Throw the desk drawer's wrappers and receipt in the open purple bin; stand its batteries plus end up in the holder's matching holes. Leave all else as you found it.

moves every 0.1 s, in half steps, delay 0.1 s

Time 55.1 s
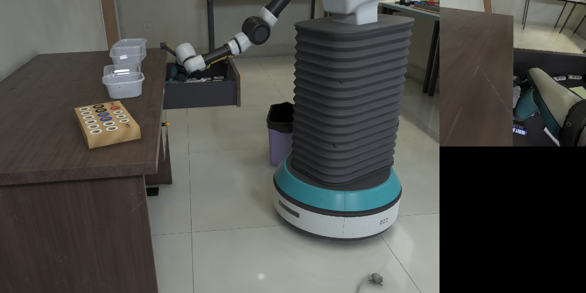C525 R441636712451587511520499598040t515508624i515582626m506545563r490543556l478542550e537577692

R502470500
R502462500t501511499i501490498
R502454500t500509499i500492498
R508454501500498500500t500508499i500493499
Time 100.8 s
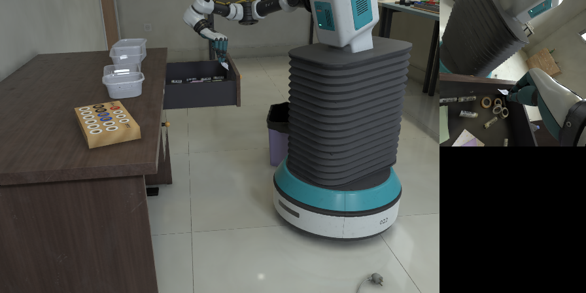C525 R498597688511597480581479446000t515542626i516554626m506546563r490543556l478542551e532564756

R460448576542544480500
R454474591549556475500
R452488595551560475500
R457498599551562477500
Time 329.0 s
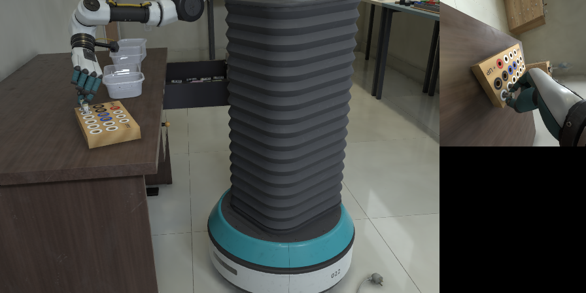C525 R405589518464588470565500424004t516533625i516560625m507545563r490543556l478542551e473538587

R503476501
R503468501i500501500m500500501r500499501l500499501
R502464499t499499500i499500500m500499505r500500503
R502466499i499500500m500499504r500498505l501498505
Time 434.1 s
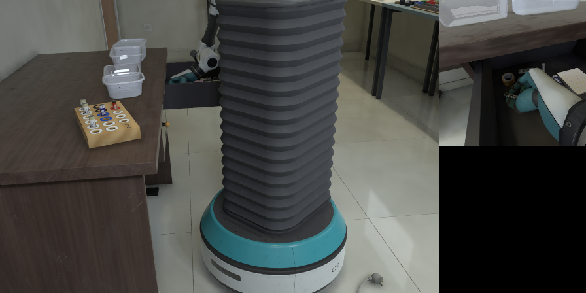C525 R448636662471577443411500546002t516535624i516558626m506544565r490541557l478541552e506527682

R516452510483534492500t500506499i501493498m500501498r500501499
R522454519474556492500t501505499i501495499m500500501r500501501l501500501
R522458525468570492500t501506498i501494498r500500502
R520460530467580495500m500499502
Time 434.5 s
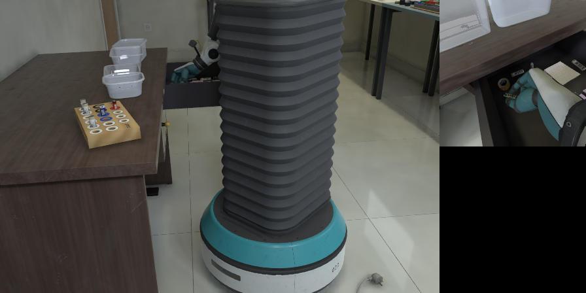C525 R451627667453568444435516575002t516534625i516559626m507544565r490542558l479541552e513520686

R517460532469584499500t501507498i501492498m500500501
R515460533470586501500t501506498i501494498
R515460533472586502500t501507498i501492498
R516458535478586501500t501509497i501491497m500500499
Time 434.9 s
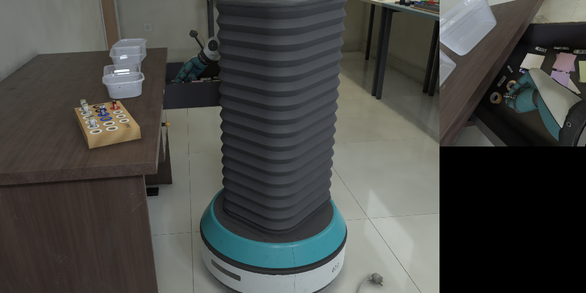C525 R453619674427559467485533593002t516534624i516558626m507544565r490542558l479541553e523517687

R515456533485588500500t501510497r500501499l500500499
R515446528496588500500t501511497i502489496m500501498r500501498
R508434518505584496500t501512497i502488496
R497418503518570487500
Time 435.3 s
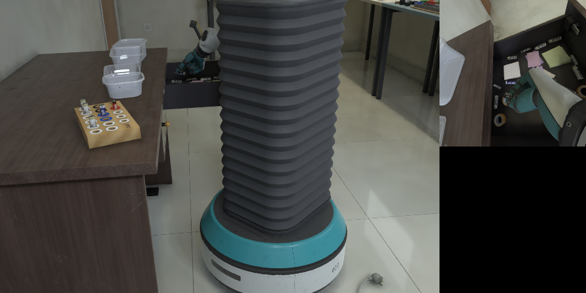C525 R455610681420559504532536588002t516535624i516558626m507545564r490543557l478541552e525516687

R478408486528550479500i502489496m500500499
R451414465532524468500l500501499
R428428451528502461500
R423458451520488462500
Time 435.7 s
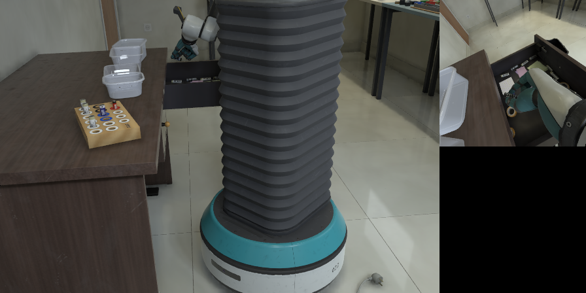C525 R446594676438572531553509584002t516535625i516558626m507545563r490543556l478542551e505516689

R436488461514484472500
R463514477506490484500
R486526489504496494500t502508497i501492497
R498526496t501505498i500495498m500500501l501499501
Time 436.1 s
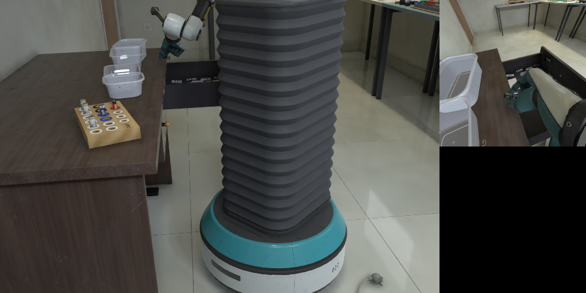C525 R440597672444577531549500587002t516535624i516558625m507545563r490543556l478542551e500523685

R501522497m500499502r500499502l501499502
R499514498m500499503
R498510496r500499502l500499502
hold
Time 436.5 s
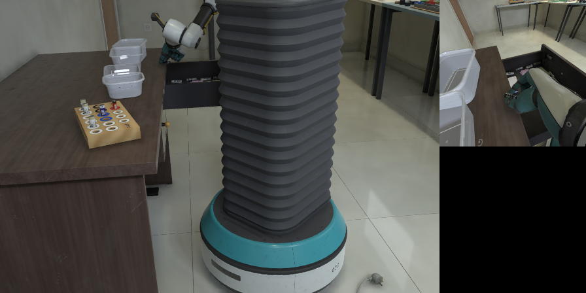C525 R440601672444577532549500587002t516534624i516559625m507544565r490542558l479541553e504528682

hold
R499500498t501506498i501493498
Rt501508498i501492498
Rt501509498i501491498m500500499r499501499l500501499
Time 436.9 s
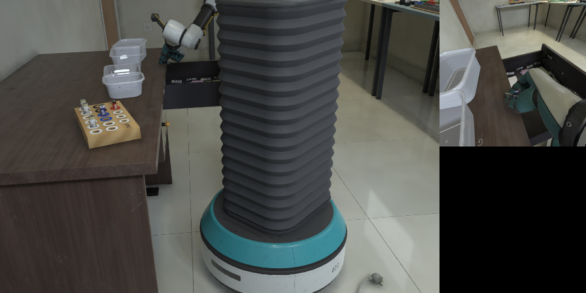C525 R440601672444576532548499587002t517535624i516559625m507544566r490541559l478540553e504528681

Rt500504499i500496499r500500499l500500499
Rt500499500i500501500m500500501r500499500l500499500
R499498498t500498500i500503500m500500501r500500501l500499501
R499496498t500496500i499505500l500500501
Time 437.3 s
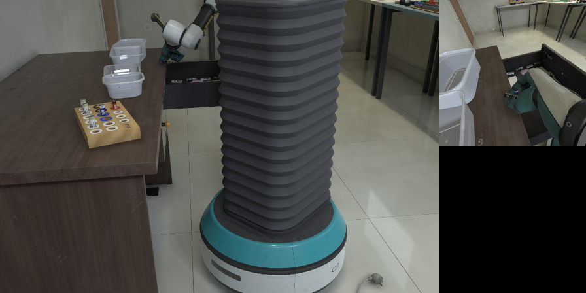C525 R440600672444577531548500587005t517533624i516560626m507544566r490541559l478540553e504528681

R499492498t499490500i499512500m500500502r500500502l501500502
R501488497t499481500i499522499m500501503r500499504l500500503
R501480497t499485500i500518499m499501504r500499505
R501474497i500508500m499499505r500499504l500500503
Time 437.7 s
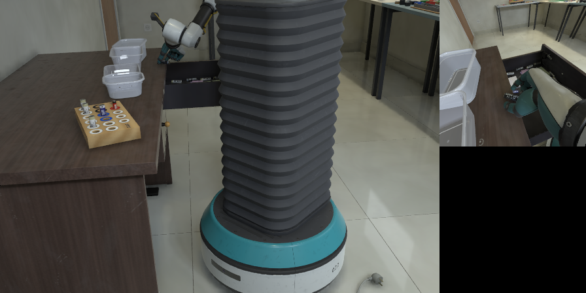C525 R440599672444577531548500587030t516517625i515579625m507545569r490541563l478540556e502526683

R501466497m500499504r500500502
R499462498i500498501m500499503r500500502
R501464497501500506500m500500502l501500501
R505468498503502516500i500499500
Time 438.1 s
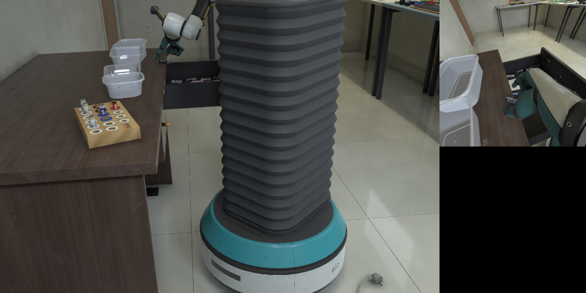C525 R440592672442575531548501588033t515514624i515579626m506543574r490540566l479540559e496518687

R511482495507504525500
R518500492511504530500l500499501
R522516486514502527500
R525524482517498519500
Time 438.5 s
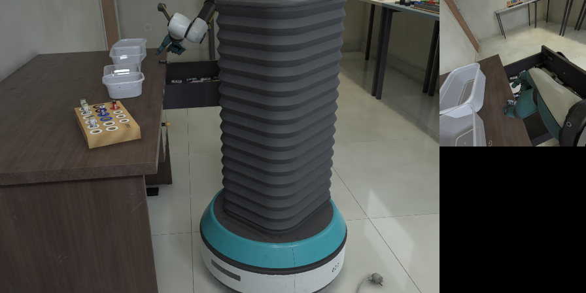C525 R443592671432563537550504586032t515514624i515579626m506544574r490540566l479539559e511528681

R522526481516498510500
R517524484510498502500
R510516489506498499500
hold
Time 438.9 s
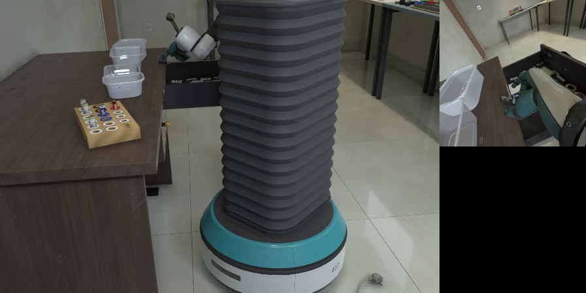C525 R446596668429557541549498587032t515514624i515579626m506544574r490540566l478539560e520537672

hold
hold
hold
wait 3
R497514499505502511500t500512500i500488500
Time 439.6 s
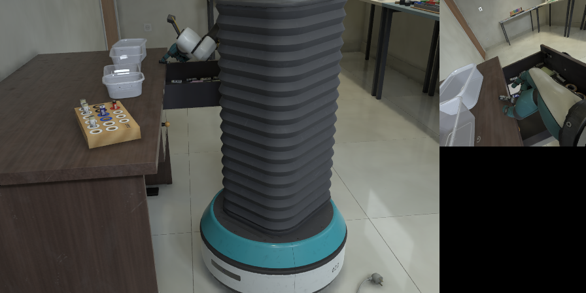C525 R446596668429557541549498587032t515514624i515579626m506544574r490540566l478539560e521538671

R495530498510502522500
R496532495509502520500t500511500i500494500
R498518496t500504500i500496500
R499506498t500500499i500496499
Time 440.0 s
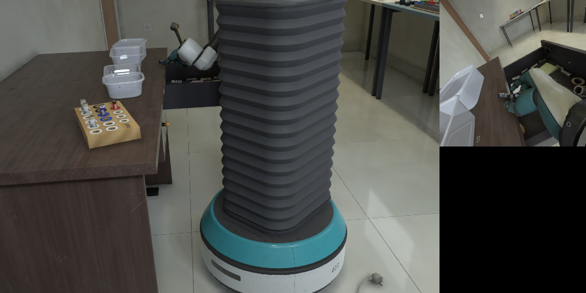C525 R445601668423547544550500587014t517526625i515568626m506544574r490540566l478539560e522543665

Rt499504498i501491498m500500499r500500499l500500499
Rt499509498i502488497m500500497r500500497l501500497
Rt498511498i501490498m500500497
Rm500500497r500500497l501501497
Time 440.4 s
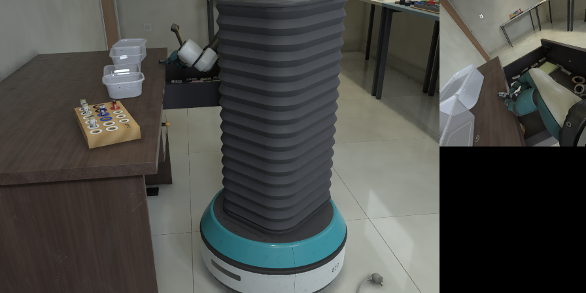C525 R445602669423547544550500587004t518532623i516558624m506544571r490540563l479539557e522543665

Rt497495501i498509502m500500502r500500502l500500502
Ri499507502m500500504r500500503l500500503
Rt498500500i500500501m500500503r500500502
Rt498506499i501491498m500500498r500501498l500501499
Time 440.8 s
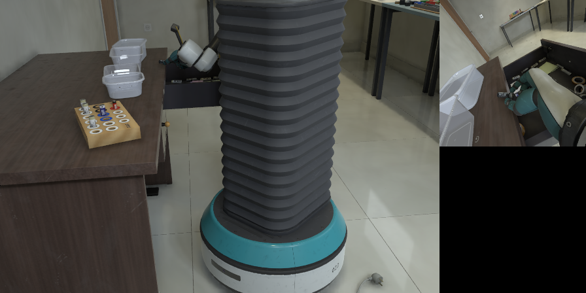C525 R445602669424547544550500587008t518531623i515564626m506543574r490540565l479539559e522543665

Rt498509498i501488496r500500497l501500497
Rt498509498i501491497m500500497r500500497l501500497
Rt498509498m500500497r500500497l501500498
Rm500500497r500500497l500500498
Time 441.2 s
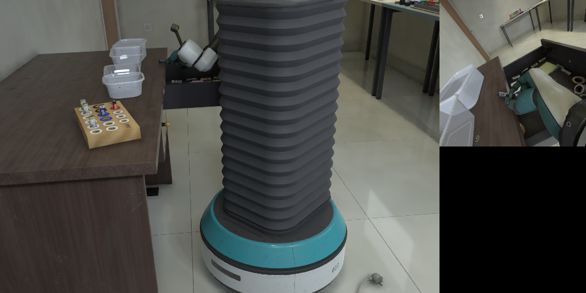C525 R445602669424547544550500587003t518533624i516558624m506544570r490540562l479539556e522543665

Rm500500497r500500497l500500498
Ri501492498m500500497r500500497l500500498
hold
Rt498510497m500500497r500501498l500501498
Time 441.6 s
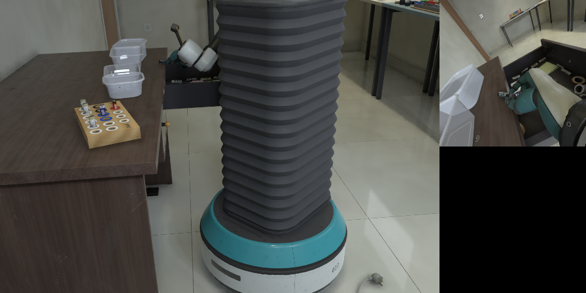C525 R445602669423547544550500587003t518533624i516558625m507544567r491540558l479540553e522543665

hold
R501492497i501491497m500500497
R501474497m500501498r499501499l500501499
R500460489494504505500t499507498i501493498m500501498
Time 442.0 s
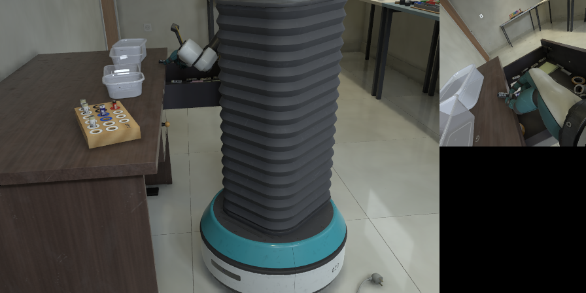C525 R445599669424547544550500587003t515534624i516558625m507545563r490541557l478541552e522542666

R494456463476518520500t501504499i501497499m500501500r499502499
R492466433456532535500t501503499m500500502r500501501l500500501
R490474410442544541500m500499503r500500502
R490482399436548542500i500496499l501499502
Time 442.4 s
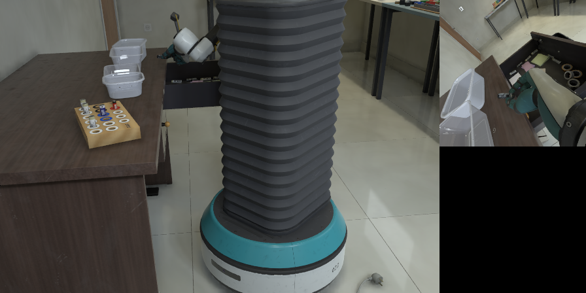C525 R444593656424544547563536568003t516533624i516559625m507544565r490542558l478541552e520544664

R488484391433552541500t501504499
R489488389433552537500t501505499i500494498
R492488385433552530500t502506499i501493498
R493486382433552526500t501508498i501492497m500501499r500501499l500501499
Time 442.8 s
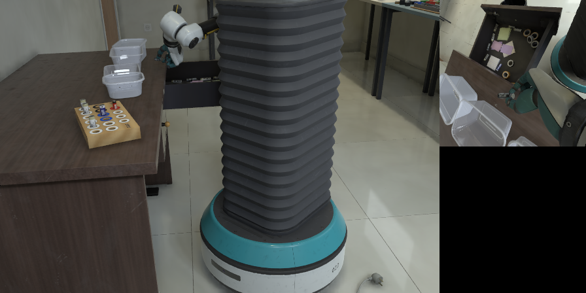C525 R442592635430549552566573520003t517534624i516559625m507544566r490542559l479540553e516551655

R493484378434554519500t501509497i501491497m500501498r500501498l500501498
R496484375435552512500t501510497m500501498
R499482371438548504500i501491497m500500498r500500498
R502480368440546498500
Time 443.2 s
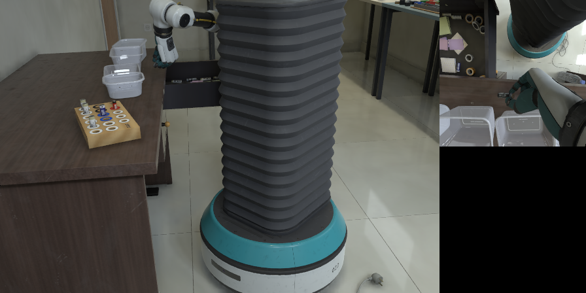C525 R442590614442564550559576471003t517534624i516559625m507545564r490543557l478541551e509556645

R506480366445542490500
R509480364448536482500
R511478363451526474500
R510476366455516468500
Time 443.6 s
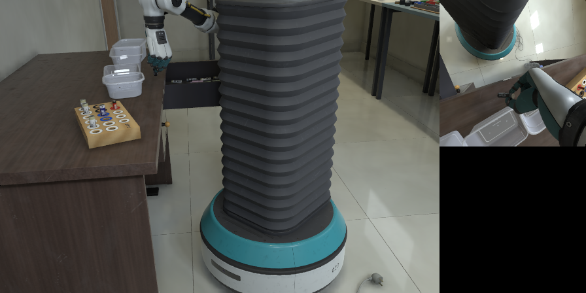C525 R444586587461585536554553434002t517534624i516559625m507545563r490543556l478541551e501559633

R507474365459504463500
R501472366462494464500
R488468367462484469500
R472468370461476476500
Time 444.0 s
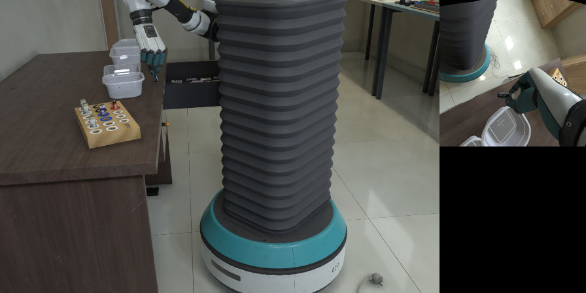C525 R445581557484598508565517426002t517534624i516559625m507545563r490543556l478541551e488559620

R449468381462470489500
R427470390461468500500
R410472402460468509500
R405478411461470515500
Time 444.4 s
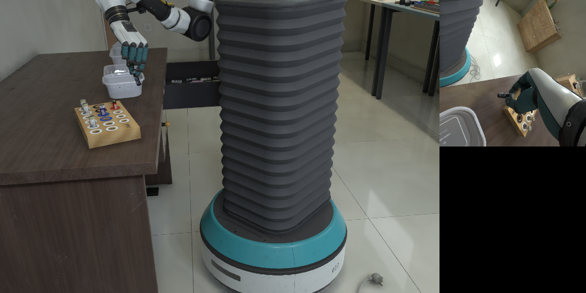C525 R433576537486598484578501438002t517534624i516559625m507545563r490543556l478541551e474554607

R403484421463474521500
R416496435468480521500
R442518458477488517500
R467538480488494512500
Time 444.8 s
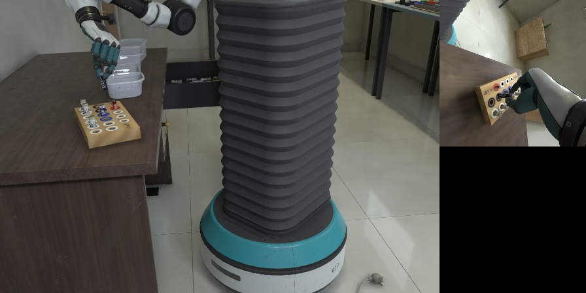C525 R415576523479589460586498450002t517534624i516559625m507545563r490543556l478541551e464547599

R489542494494498507500
R497532499t502509498i501492498
Rt502505499i501495499
Rt500503499i500496499m500500501r500500501
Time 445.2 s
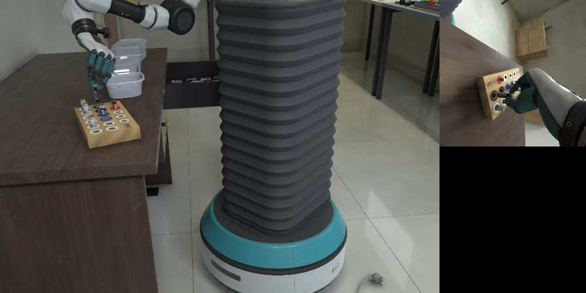C525 R414582522477588459587499450003t518534624i516559625m507545563r490543556l478541551e465548598

R503498501m500500502r500500502l500500501
Rm500499503r500499502l500499502
Rr500499502
hold
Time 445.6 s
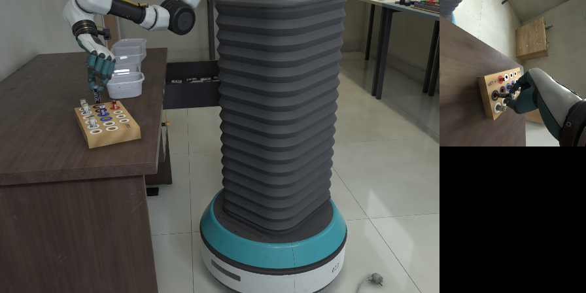C525 R414582522477588459587499450003t517534624i516559625m507544566r490541559l478540553e465548598

hold
R502498499
hold
R501502502
R501506502
R502508504
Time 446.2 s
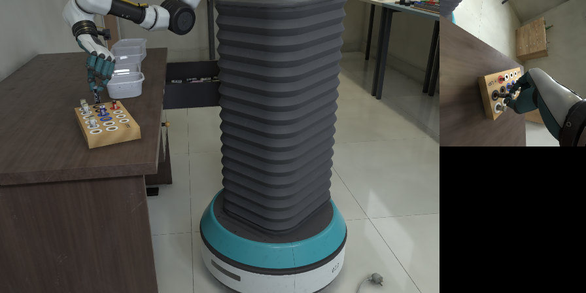C525 R414583523477588459587500450003t517534624i516559625m507544566r490541559l478540553e465548598

R501504502
hold
R502498499
hold
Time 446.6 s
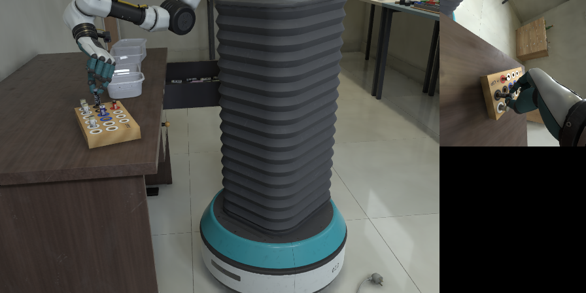C525 R414584523477588459587499450003t517534624i516559625m507544566r490541559l478540553e465548598

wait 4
R503496503
hold
R503496503
hold
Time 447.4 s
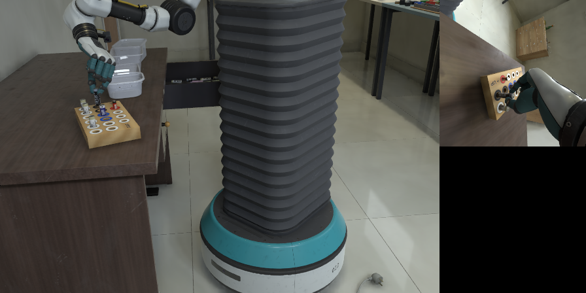C525 R414584523477588459587499450003t517534624i516559625m507544566r490541559l478540553e465548599

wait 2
R503498501
R503500501
R503504501
R504506498
R504506498
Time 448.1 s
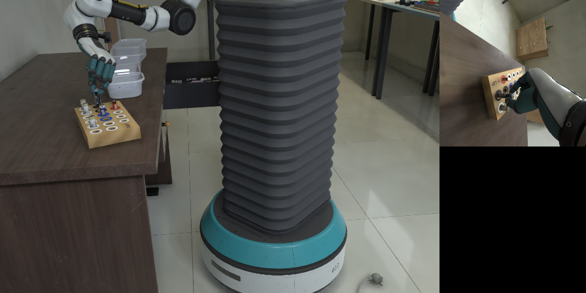C525 R414585523477588459587499450003t517534624i516559625m507544566r490541559l478540553e465548599

Rt501504499m500500501l501500501
Rt502505499i501494498l501500500
R503500501t502506499i501493498m500501499r500501499
Rt502508498i501493498m500501498r500501498l500501498
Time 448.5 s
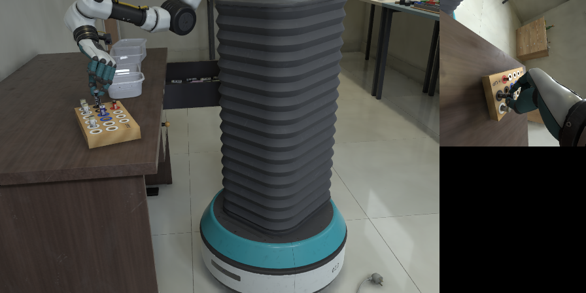C525 R414585523477588459587499450003t517534624i516559625m507544566r490542559l479540554e465548599

Rt502509497i501492497m500501498
Rt502510497i502490497m500500498r499501498
hold
R503494501l500500499
